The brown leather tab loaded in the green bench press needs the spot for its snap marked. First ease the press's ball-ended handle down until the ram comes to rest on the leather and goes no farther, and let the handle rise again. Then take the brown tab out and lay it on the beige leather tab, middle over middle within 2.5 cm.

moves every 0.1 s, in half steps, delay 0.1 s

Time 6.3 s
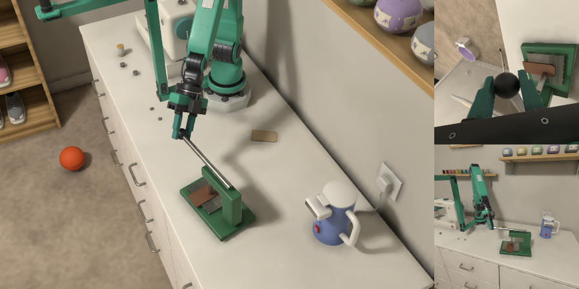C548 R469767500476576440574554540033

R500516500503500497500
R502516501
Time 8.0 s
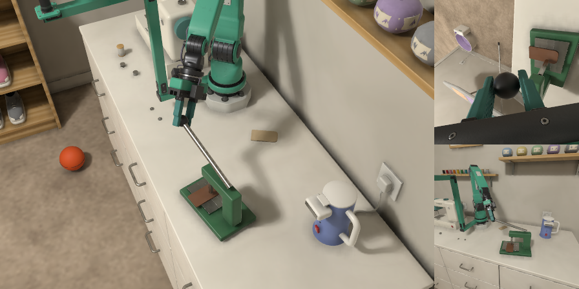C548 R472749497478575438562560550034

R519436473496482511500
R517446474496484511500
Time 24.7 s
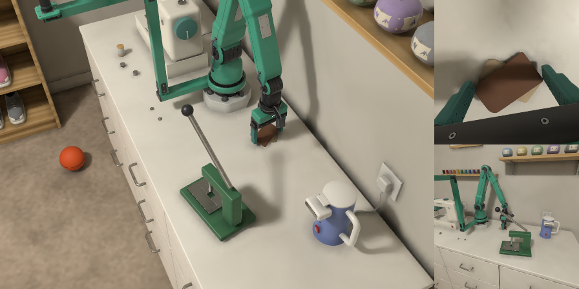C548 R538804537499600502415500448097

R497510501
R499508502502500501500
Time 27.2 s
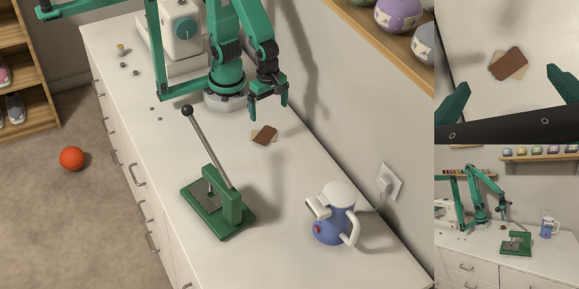C548 R538776537506599490415500448110

hold
hold
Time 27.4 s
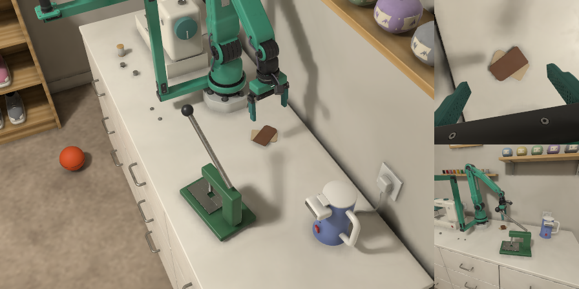C548 R538776537506599490415500448110

hold
hold
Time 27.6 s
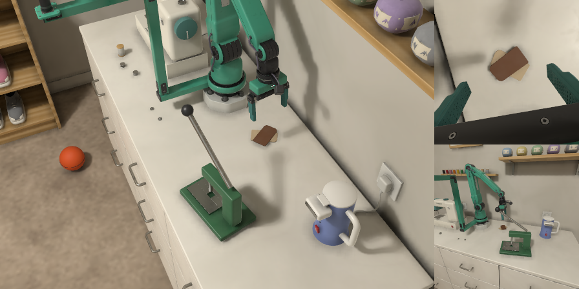C548 R538776537506599490415500448110

hold
hold
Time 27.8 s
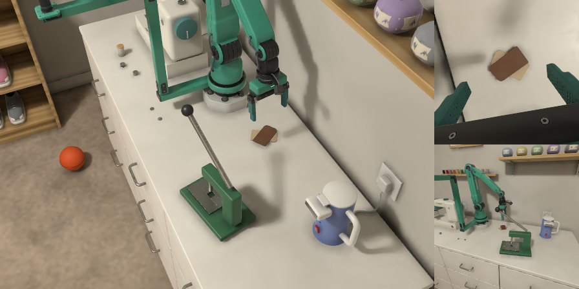C548 R538776537506599490415500448110

done
